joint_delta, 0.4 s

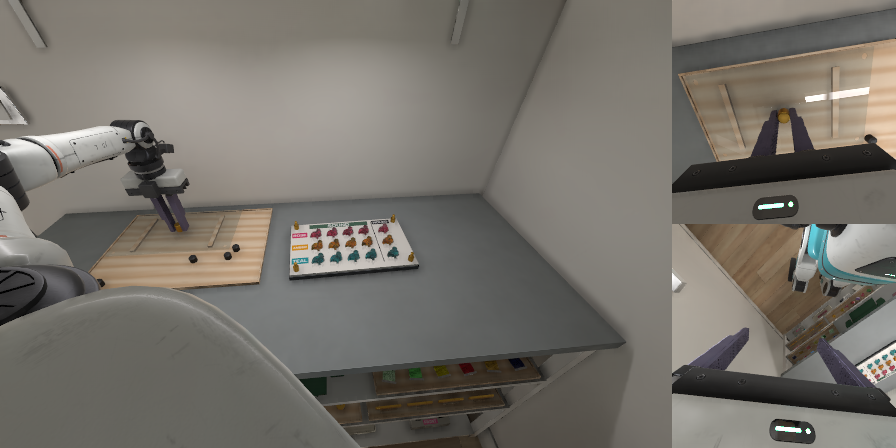R joints -8 136 51 107 -34 102 -130, 292 -232 383, 0 0 -100, 0 100 0, 128. L joints 76 99 -89 58 -81 80 7, 233 761 33, 0 0 -100, 74 -67 0, 21. Torso joints 327. Base. Head 43 39. Camera 132 58 488, 57 53 -63, 68 -73 0

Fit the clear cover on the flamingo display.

R501498500501500500500500 L503503520504486520503479 B500500500
